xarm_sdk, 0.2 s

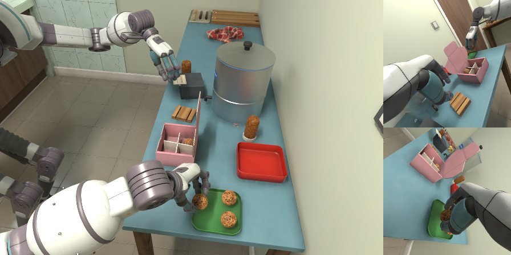R 908 -267 91, 38 -4 -92, 27 96 7, 39, tips 21 28 153, 30 86 154, 6 88 155. L 740 226 179, 29 -25 -93, -70 60 -38, 26, tips 21 -35 153, 30 -81 154, 6 -81 154. Base. Camera 915 -686 759, -6 73 -68, 99 11 4
right.set_servo_cartesian([907.6, -266.7, 91.4, 175.6, 22.2, 162.7])
right.set_gripper_position(277)
right.move_thumb(21.3, 27.9, 153.3)
right.move_index(29.7, 86.4, 154.4)
right.move_middle(5.6, 87.9, 154.7)
left.set_servo_cartesian([740.4, 225.7, 179.2, -157.8, 0.1, -130.7])
left.set_gripper_position(184)
left.move_thumb(21.0, -34.9, 153.2)
left.move_index(30.3, -81.2, 154.2)
left.move_middle(6.1, -81.1, 154.2)
base.move(0.0, 0.0, 0.0)

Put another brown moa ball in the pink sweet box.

right.set_servo_cartesian([863.8, -242.4, 101.0, 177.1, 19.4, 163.2])
right.set_gripper_position(173)
right.move_thumb(22.1, 31.6, 152.2)
right.move_index(29.6, 83.2, 153.8)
right.move_middle(5.7, 86.8, 154.4)
left.set_servo_cartesian([740.4, 225.8, 178.9, -157.9, 0.1, -130.7])
left.move_thumb(21.2, -34.7, 153.2)
left.move_middle(6.1, -80.8, 154.2)
base.move(-0.1, 0.0, 0.0)
